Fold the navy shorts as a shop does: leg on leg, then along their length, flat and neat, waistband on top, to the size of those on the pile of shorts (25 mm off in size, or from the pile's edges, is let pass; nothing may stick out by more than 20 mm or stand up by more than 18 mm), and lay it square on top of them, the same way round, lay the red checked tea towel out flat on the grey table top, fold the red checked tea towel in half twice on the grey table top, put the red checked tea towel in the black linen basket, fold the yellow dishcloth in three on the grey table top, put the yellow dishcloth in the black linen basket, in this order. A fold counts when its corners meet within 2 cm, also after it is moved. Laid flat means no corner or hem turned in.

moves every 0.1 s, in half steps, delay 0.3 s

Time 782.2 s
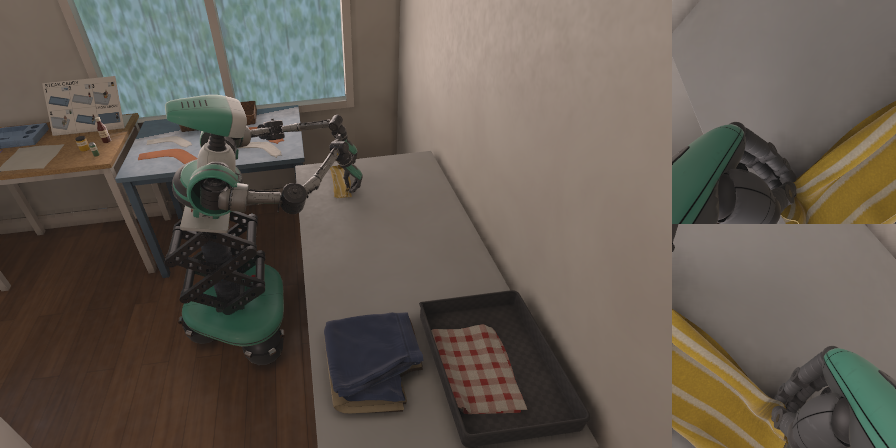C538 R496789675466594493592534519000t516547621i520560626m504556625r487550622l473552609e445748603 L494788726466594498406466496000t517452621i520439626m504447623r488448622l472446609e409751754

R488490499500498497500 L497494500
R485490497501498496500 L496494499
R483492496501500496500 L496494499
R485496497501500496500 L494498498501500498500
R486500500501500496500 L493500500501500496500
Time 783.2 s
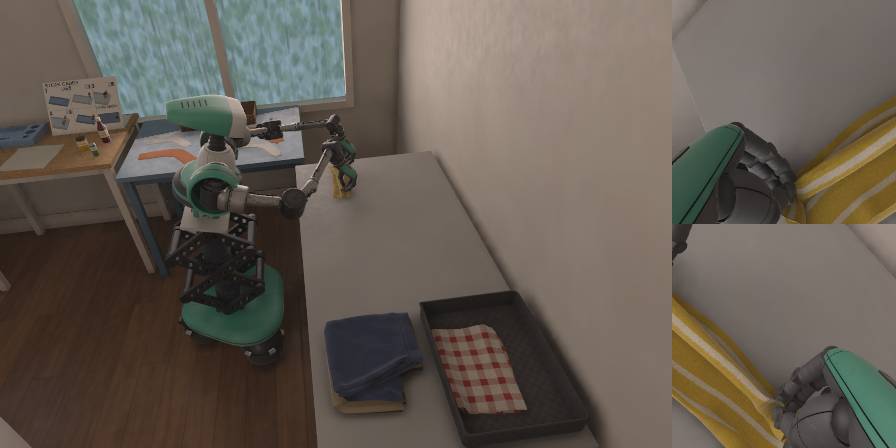C538 R491788674473596494594528521000t516547621i520560626m504556625r487550622l473552609e444751597 L492788726468595499405468496000t517452621i520439626m504447623r488448622l472446609e407751756

R500502500501500498500
R500500500
hold
hold
hold
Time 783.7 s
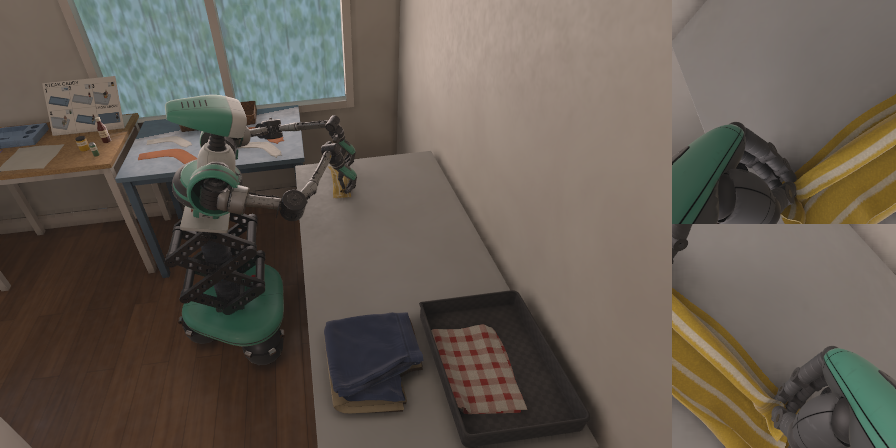C538 R491790674473596494594527521000t516547621i520560626m504556625r487550622l473552609e444752596 L492788726469595499405469496000t517452621i520439626m504447623r488448622l472446609e406751756

hold
R498494499 L500498500
R496488499 L500496500
R493482500500500497500 L499494502
R490478498 L497492500
R487476498 L496490499498502499500
R485478497500500497500 L496488499
R482480497501500496500e502492487 L494490498
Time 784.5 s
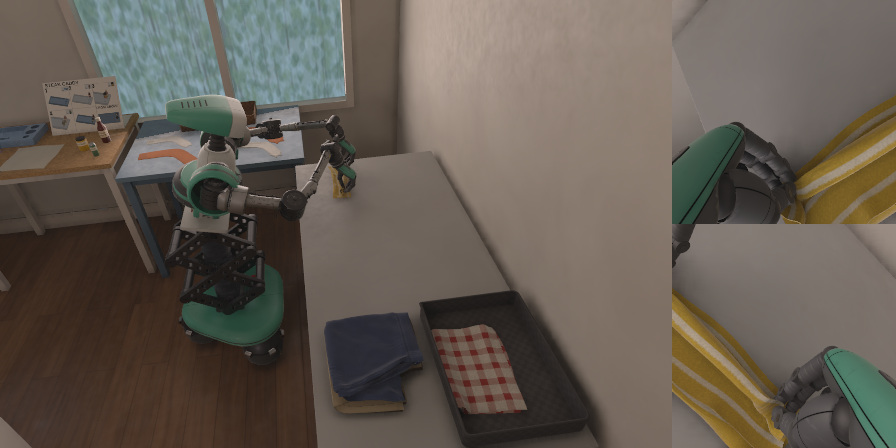C538 R490787674475597494594526521000t516547621i520560626m504556625r487550622l473552609e445751595 L492788726469595499405469496000t517452621i520439626m504447623r488448622l472446609e406750756

R480482498501500496500 L494490498
R477486498501500496500 L491490499
R474490499501500496500 L490490498
R474492499502500494500 L490490498500500497500
R477492498502500494500 L491492499
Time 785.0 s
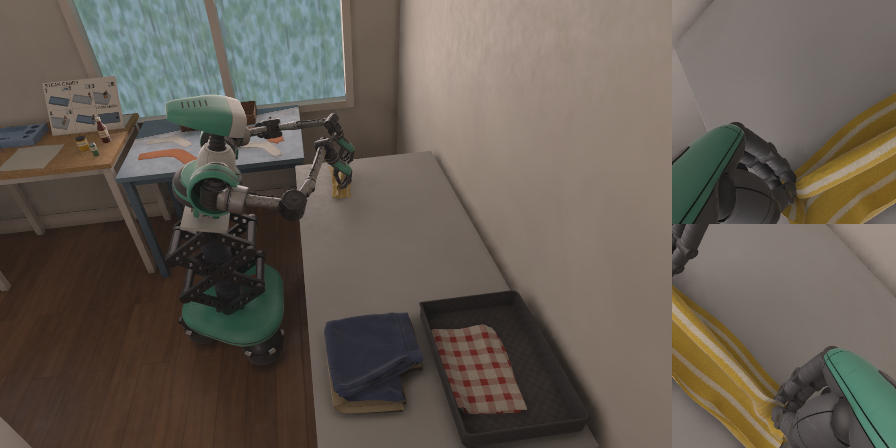C538 R487782674477597495595523521000t517547621i520560626m504556625r487550622l473552609e445750593 L491785726469595499405469497000t517452621i520439626m504447623r488448622l472446609e406750757

R496498499500500500500 L497496500
R514504500497500508500 L504502501
R524508500498500510500 L510506502500500503500
R524510500499500509500 L509506504
R524510500500500507500 L508504503
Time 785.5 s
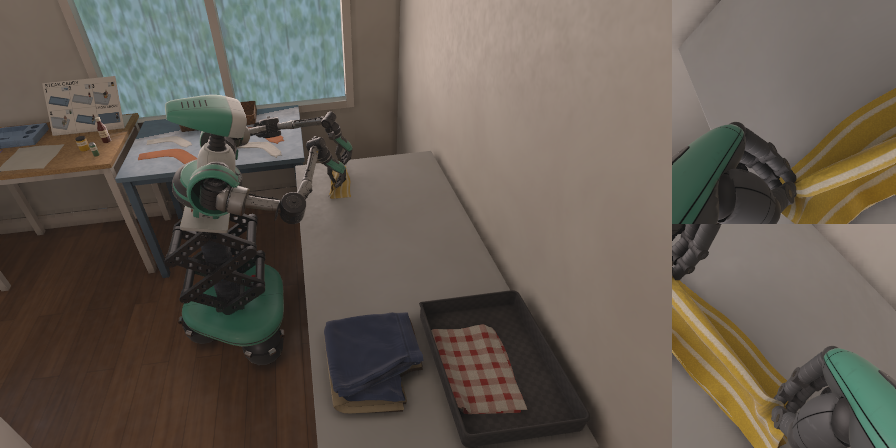C538 R482781674481598496596520521000t517547621i520560626m504556625r487550622l473552609e445750592 L489783725471596499405470497000t517452621i520439626m504447623r488448622l472446609e405750758

R523510502498500506500 L506506502
R522512503498500506500 L508508503
R520516502498500506500 L508510503500500503500
R519520501499500504500 L509510501
R514520500499500504500 L507510500
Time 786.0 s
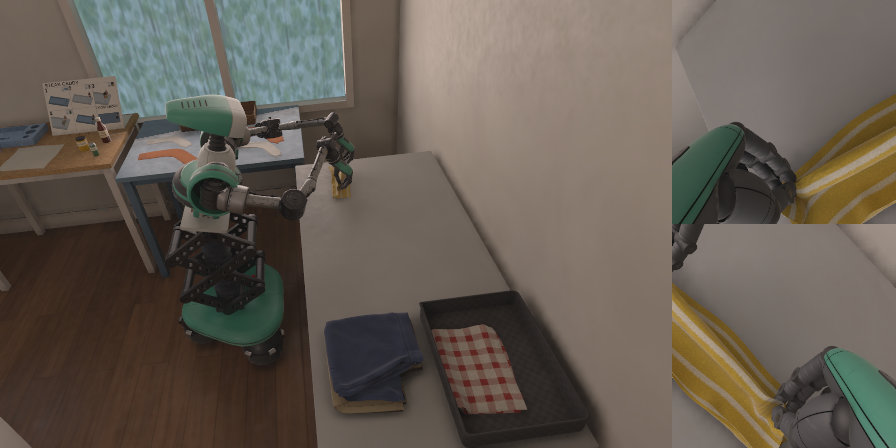C538 R488783674473596494594527520000t517547621i520560626m504556625r487550622l473552609e445750595 L491785726469595499405469497000t517452621i520439626m504447623r488448622l472446609e406750757

R510516500 L504508501
R506510502500500503500 L502506501499498502500
R504506501 L502502501
L502500501500500500500
hold
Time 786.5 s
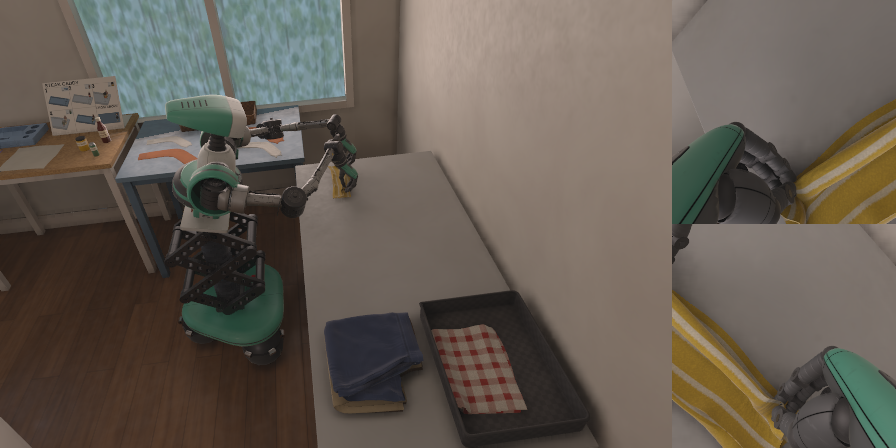C538 R492788674469595493592532520000t517547621i520560626m504556625r487550622l473552609e445750599 L493788726468595499405468497000t517452621i520439626m504447623r488448622l472446609e408751755

hold
R502498501500500497500 L502500501501500498500t502481491
R509500501501500496500t501510495i500487495m500496498r500504500l499504500 L504500501502500497500t501490495i500513495m500500499r500497500l500497500
R515498503502500494500t499493501i501498498m500504499r500510500l499510500 L510498500502500494500t499507501i501503498m500493501r500490500l500492500
R519498501502500494500t499489503i501498499m500502500r500507500l501505500 L514496500500500493500t498512503i501503499m500496502r500494500l500494500
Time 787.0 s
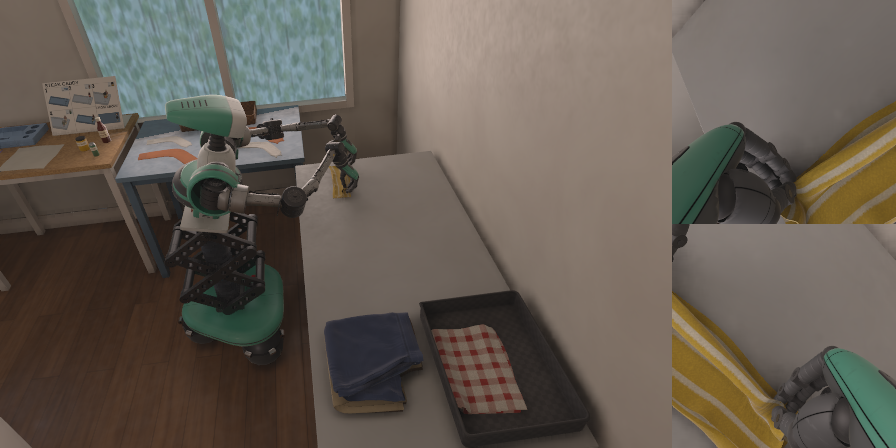C538 R493789675469595493592532520000t517547621i520560626m504556625r487550622l473552609e445750599 L494788726468595498405468497000t517452621i520439626m504447623r488448622l472446609e408751755

R520496502500500493500t498481503i501504499m500508500r500507499l500510500 L516494502500500493500t498519503i500496499m500490502r500492500l499491500
R520496502500500493500t499478503i500511500m500513501r500508500l501509500 L516492502500500493500t499520502i500490500m500489501r500492500l500490500
R520494502502500494500t500487501i500510500m500509500r500509500 L516492502t500512501m500491500r500492500
R520494502502500494500t500495500i500505500r500507500l500506500 L513492502499500494500r500494500l501495500
R522492501502500494500t500501500r500504500 L513490502500500493500
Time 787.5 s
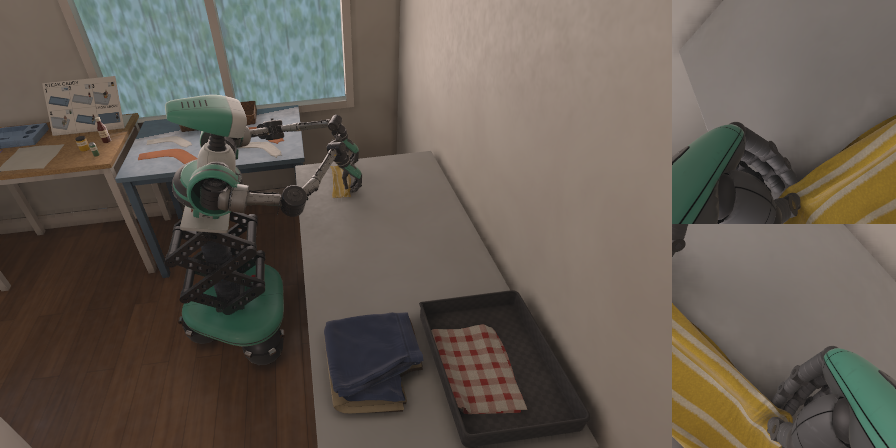C538 R498789675474596494594527521019t515530624i521563625m504564625r487561621l473565610e445749601 L498787727473596499404473496018t515470624i521437625m504436625r488437622l471434610e409751755

R517490500503500492500t500499500i500501500m500501500r500503500l500504500 L512488504500500493500t500501500i500498500m500498500r500497500l501497500
R511484498501496491500t500498500i500503500m500503500r500504500l500504500e504490488 L508484503501504491500t500503500i500497500m500497500r500497500l500496500
R505480496501492491500 L500480503500510490500r500497500
R502478494503490492500 L497478505499512492500t500502500
R501478491503490492500 L495478507499510494500
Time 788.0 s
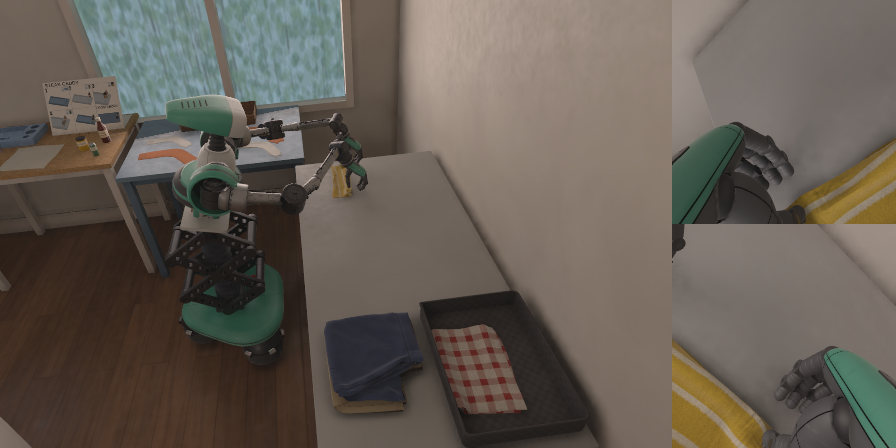C538 R503787676479598495595521521030t515524625i521569625m504569625r487569621l473572610e445748601 L501785728478598499402478497030t515475624i521431625m504431625r487430622l473428610e409750754

R501478491502490494500 L495480507501508496500
R501478491501490496500 L497480508499508494500
R500478490501492496500 L496480509499508494500
R500478490501494496500 L494480508500508497500
R500478490502494497500 L495480507500508497500e491488509
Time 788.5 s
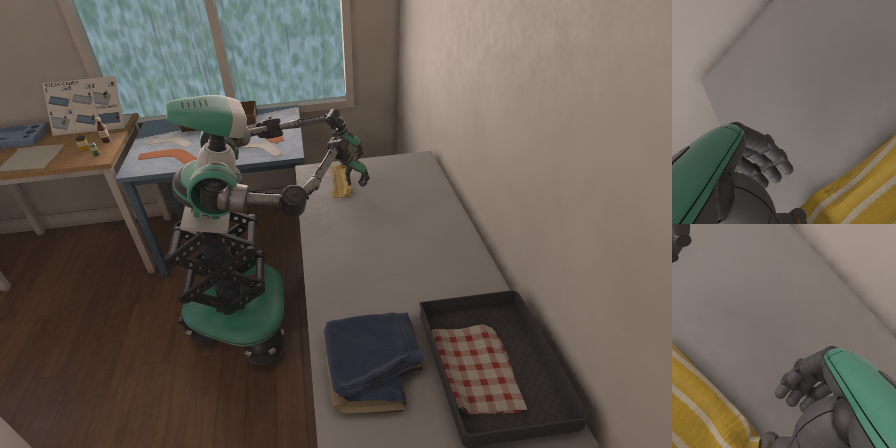C538 R504781674486599495594514531034t515523624i521572625m504572625r487572621l473574610e446746596 L501779729486599501401486506034t515478624i521429625m504429625r487428622l472426610e406749757

R501478491502494497500 L495482507500506497500
R500482493501494498500 L495484507501504496500
R499488494500496497500 L497488505500504497500
L498494503
hold
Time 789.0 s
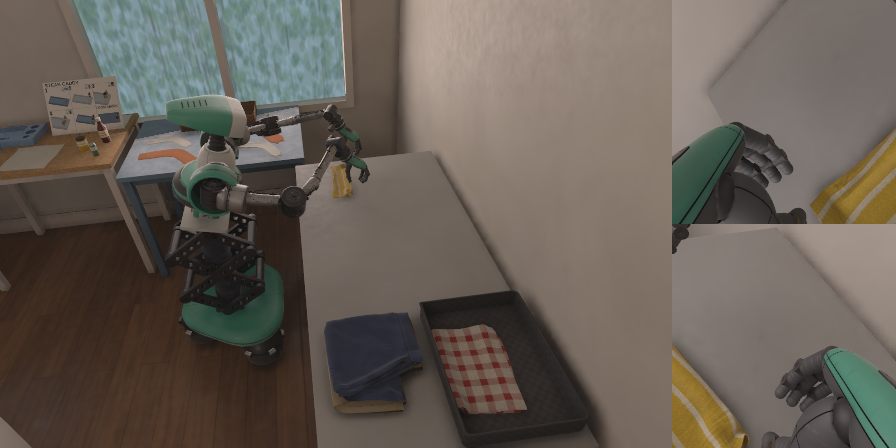C538 R505776671490599496592511537034t515523624i521572625m504572625r487572621l473574610e446745592 L500774732489599502401489512034t515478624i521429625m504429625r487428622l472426610e404747759

hold
R488500499500502503500t500497500i500503500m500503500r500503500l500503500 L490500498500496500500t500503500i500497500m500497500r500497500l500497500
R476502500499506504500 L479502495500494503500
R462504498499510504500t500497500 L466504493499490504500
R454506499498512506500 L456506489501486506500
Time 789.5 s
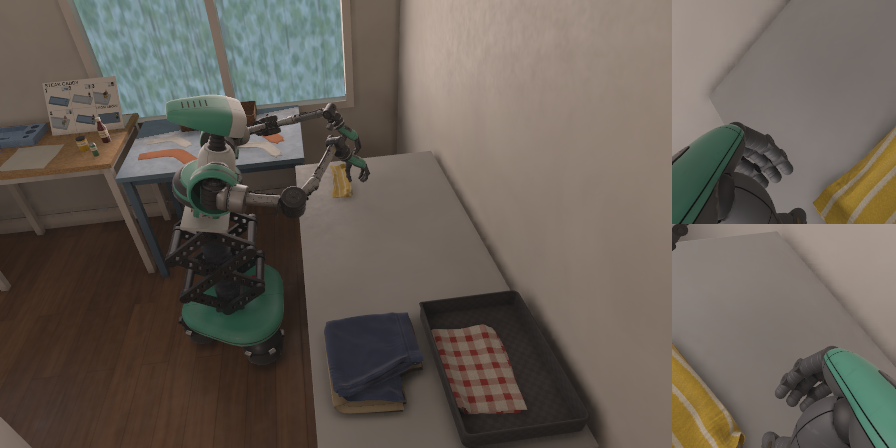C538 R505775671491599496592510537034t515523624i521572625m504572625r487572621l473574610e446745592 L499774732489599502401489513034t515478624i521429625m504428625r487428622l472426610e404747760

R450506499498514506500 L451506490500486507500
R448506500498514506500 L454504489500486507500
R458506500498510506500 L463504493499488504500
R471504499498506506500 L475504494500492503500
R484502498499504504500 L485502497
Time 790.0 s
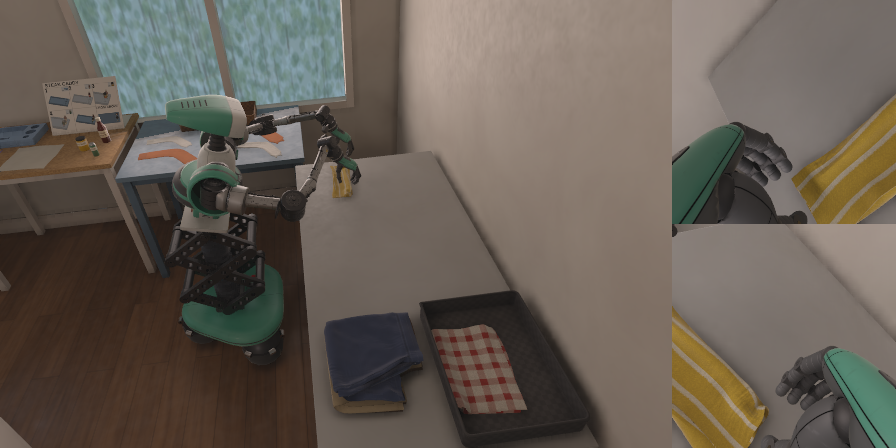C538 R492776671485599496595515526040t515519624i521574625m504574625r487575621l473577610e445748589 L488775729484599500401484501040t515480624i521426625m504426625r487425622l472423610e397748764

hold
L500498500499500502500
hold
hold
L494500498t500503500i500497500m500497500r500498500l500498500
